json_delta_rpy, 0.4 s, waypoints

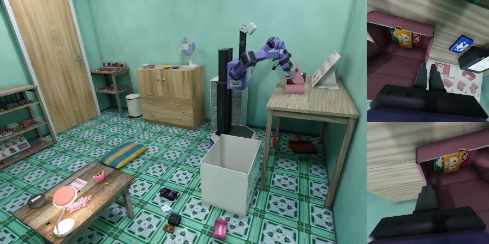R 497 -157 558, 56 2 -83, -2 100 2, 2. L 467 42 600, 53 3 -85, -7 100 -1, 12. Base. Camera 564 -2006 950, -47 78 -40, 87 49 -7

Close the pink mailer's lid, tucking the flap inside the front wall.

{"right": {"position": {"x": 0.5, "y": 0.4, "z": -0.4}, "rotation": {"roll": 0.0, "pitch": -0.1, "yaw": -0.1}, "grip": 0.00}, "left": {"position": {"x": 15.6, "y": -17.2, "z": 78.0}, "rotation": {"roll": -0.3, "pitch": 13.2, "yaw": -1.6}, "grip": 0.00}}
